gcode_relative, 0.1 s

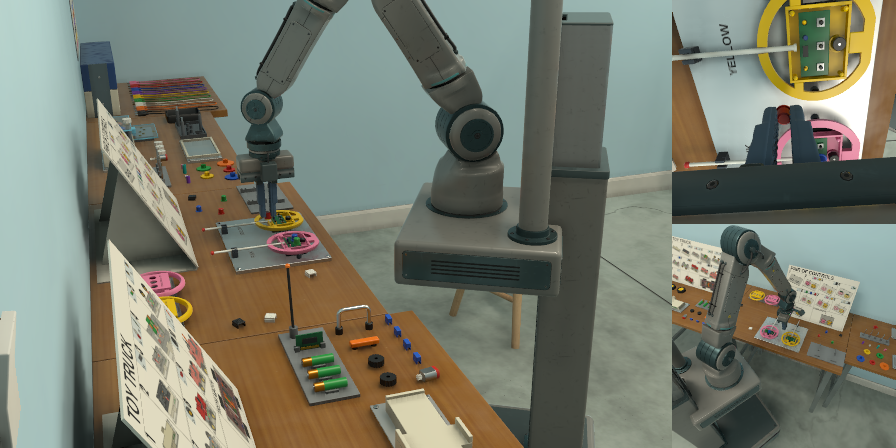R 464 75 68, 1 0 -100, -86 -51 -1, 10. Base. Camera -94 1601 674, 24 -90 -37, -97 -25 -3

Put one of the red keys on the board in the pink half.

G91 G1 X-15.7 Y8.3 Z-0.2 A0.0 B0.0 C0.0 S6.6
